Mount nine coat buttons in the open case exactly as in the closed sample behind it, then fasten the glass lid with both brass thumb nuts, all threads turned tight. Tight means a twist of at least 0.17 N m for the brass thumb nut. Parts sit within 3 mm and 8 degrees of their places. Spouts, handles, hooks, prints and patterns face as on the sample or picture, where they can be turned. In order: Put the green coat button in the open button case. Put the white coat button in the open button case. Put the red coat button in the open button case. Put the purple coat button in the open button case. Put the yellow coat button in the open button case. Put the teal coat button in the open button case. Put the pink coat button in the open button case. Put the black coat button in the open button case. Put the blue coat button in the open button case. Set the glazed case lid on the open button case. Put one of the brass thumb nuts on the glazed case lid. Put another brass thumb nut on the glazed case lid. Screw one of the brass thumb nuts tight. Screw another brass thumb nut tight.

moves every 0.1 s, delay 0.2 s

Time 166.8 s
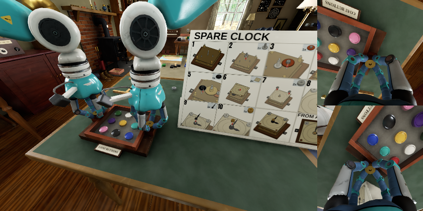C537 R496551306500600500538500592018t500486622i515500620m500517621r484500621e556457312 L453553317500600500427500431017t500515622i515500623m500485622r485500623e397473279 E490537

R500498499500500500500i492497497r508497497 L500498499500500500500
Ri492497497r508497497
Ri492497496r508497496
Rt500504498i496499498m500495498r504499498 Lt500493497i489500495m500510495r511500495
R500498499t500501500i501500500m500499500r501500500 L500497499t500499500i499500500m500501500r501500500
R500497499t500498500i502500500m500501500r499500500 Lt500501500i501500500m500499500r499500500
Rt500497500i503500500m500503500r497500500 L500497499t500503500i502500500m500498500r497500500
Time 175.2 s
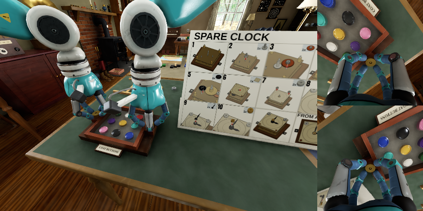C537 R496550307500600500471500596028t500479621i521500621m500521621r479500621e557459312 L453552317500600500487500401027t500522621i520500621m500481621r480500622e397474279 E490537

R500499499500447500500t500497501i503500501m500503501r497500501 L500499499501447500500t500503501i504500501
R501499499499447500500 L500499499500447500500m500497501
R501498500499447501500e501500500 L500498499500447500500e500503500
R500499500500447501500i501500500 L500499499500447500500
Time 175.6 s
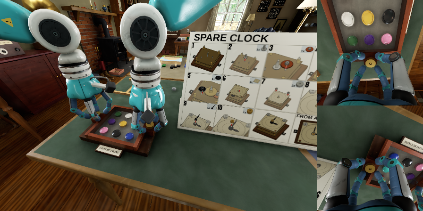C537 R496551307500600500411500546036t500475623i525500623m500525623r475500623e558460313 L453553317500600500562500421036t500525623i525500623m500476623r475500623e397476278 E490537

R500499499500447500500 L500498499500447500500m500499500
R500498499500447500500 L500498499501447500500
R500498499500447501500e499500500 L500499499501447500500
R500499499500447501500 L500499499500447500500
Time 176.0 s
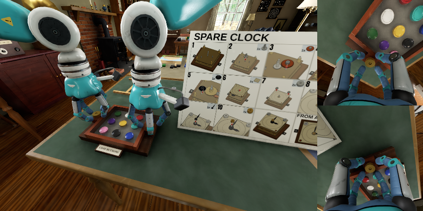C537 R496551307500600500405500469037t500475623i526500623m500525623r475500623e558460313 L453552317500600500599500489037t500525623i525500623m500475623r475500623e396477278 E490537

R500499499500447500500 L500499499500447500500
R500498499500447500500e500500500 L501498499500447500500
R500498499500447500500 L501498499500447500500
R500498499500447500500 L500499499500447500500
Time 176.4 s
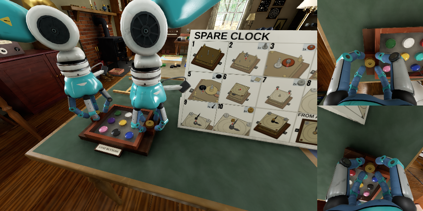C537 R496550307500600500455500411037t500475623i526500623m500525623r475500623e558460313 L453552317500600500577500563037t500525623i525500623m500475623r475500623e396479277 E490537

R500499499500447501500e500500500 L500499499500447500500
R500499500500448501500 L500499500501447501500
R500499499500448500500 L500499500501447501500
R500500499500447500500 L500499499500447500500
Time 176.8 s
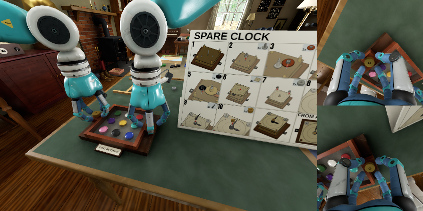C537 R496550307500600500532500405037t500475623i526500623m500525623r475500623e558460313 L453552317500600500509500600037t500525623i525500623m500475623r475500623e396482276 E490537

R500499499500447501500e499501500 L500499499500447500500
R501499499500447501500t500504500i496500500m500497500r504500500 L500499499500447500500t500497500i497500500m500504500r503500500
R501499499500447500500t500503499i495500498m500495498r505500498 L500500499500447500500t500498499i497500499m500504499r503500499
R500499499500451500500t500502500i497500500m500498500r503500500e500501500 L501499499501451500500t500493497i490500496m500511496r510500496
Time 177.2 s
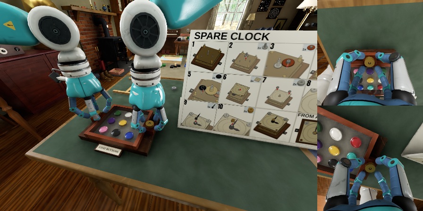C537 R496550307500600500590500456036t500475623i525500623m500525623r475500623e559460313 L453552317500600500435500576036t500525623i525500623m500475623r475500623e396486275 E490537

R500500499500469500500t500503499i494500498m500495498r505500498 L501499499500469500500t500499500i499500500m500502500r501500500
Rt500509496i488500495m500488495r512500495 L500499499500489500500t500495499i493500498m500507498r507500498
R500499499500498500500t500501500i499500500m500499500r501500500 Lt500501502i503500502m500497502r497500502
Rt500504499i494500498m500494498r506500498 Lt500498499i496500499m500504499r503500499
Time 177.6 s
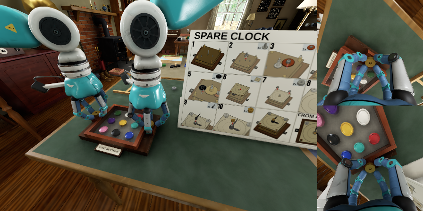C537 R496551307500600500600500502024t500481621i518500621m500518621r482500621e559461313 L453552317500600500408500538026t500520622i519500621m500481622r481500621e396488274 E490537

Rt500507497i487500494m500489495r512500494 Lt500502501i503500502m500496502r496500502
Ri488500494m500489495r512500494 Lt500498501i499500502m500501502r500500502
R500499500t500505498i491500496m500493497r508500497 Li498500502m500502502r501500502
Ri491500496m500493497r508500496 L500499499t500497501i496500501r503500501
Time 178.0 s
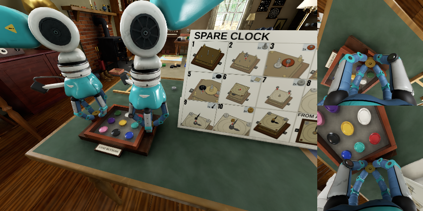C537 R496551307500600500600500502019t500483621i516500621m500515620r484500620e559461313 L453552317500600500408500538026t500520622i519500623m500481623r480500622e396488274 E490537

R500499500m500492497r509500496 Lt500495500i494500500m500506500r505500500
R500499500500504500500i490500495m500492496 L500500499500503500500t500499500i496500500m500506500r506500500
R500499500500522500500t500505497m500491496r510500495 L500500499500521500500t500500499i499500499m500504499
R500499500500541500500i489500495e500499500 L500500499500542500500t500495498i493500497m500506497r505500498
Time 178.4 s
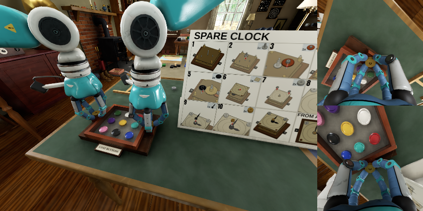C537 R496551307500600500600500500019t500483621i516500621m500516620r484500620e559461313 L453552317500600500408500540020t500518624i517500624m500485624r483500624e396488275 E490537

R500499500500550500500t500506497r511500495 L500501499500551500500t500488495i485500492m500513492r513500493
R500499500500552500500m500490496e499499500 L500500499500553500500t500484492i477500487m500521487r519500488
R500499500500553499500i489500494m500490495r512500494 L500500499500553500500t500484492i477500487m500522487r520500488e501491503
R500499500501553499500t500507497i487500494m500488494r513500494 L500499500500552500500
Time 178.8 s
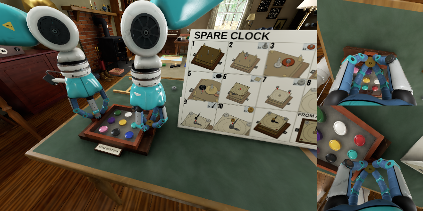C537 R496550307499600500577500437018t500484620i516500621m500515620r484500620e559460313 L453551317500600500455500589017t500516623i516500623m500486623r485500623e395484276 E490537

R500499500501552499500i486500493m500487493r514500493 L500499500500552500500m500521488
R501499499500552500500t500508496 L501499499500553500500
R501499499500553500500e500500500 L501499499500553500500
R500499499500552500500 L501499499500552500500
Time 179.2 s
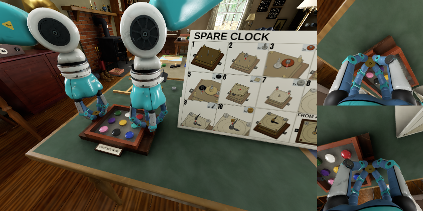C537 R496551307500600500510500400018t500484621i516500621m500515620r485500620e558461313 L453552317500600500531500595016t500516623i515500623m500486623r486500623e396482276 E490537

R500499499500552499500 L501499499500552500500
R501499499500553500500e500499500 L501500499499553500500
R500499499501553500500 L501500499499553500500
R500499499500552499500 L501500499500553500500
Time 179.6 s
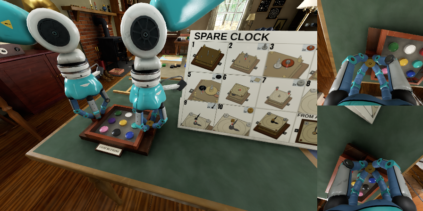C537 R496551307500600500436500423018t500484621i516500621m500515620r485500620e558461313 L453553317500600500589500546016t500516623i515500623m500486623r485500623e396479277 E490537

R500499499500552499500e500500500 L501500499500553500500
R501499499500553500500 L501500499499552500500
R501499499500553500500e500499500 L501500499499552500500
R500499499500552500500 L501500499500553500500
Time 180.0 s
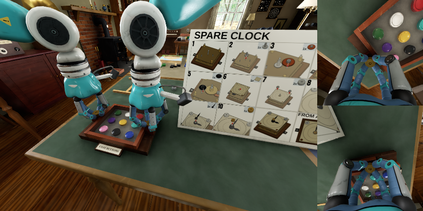C537 R496550307500600500400500490018t500484621i516500621m500515620r485500620e558460313 L453552317500600500595500470017t500516623i515500623m500486623r485500623e396476278 E490537

R500499499501552499500e496498499 L501500498500553500500m501522487
R500499499500552500500 L501500498499553500500
R500499499500553500500 L501500498499553500500
R500499499500553500500e499500500 L501500498500552500500
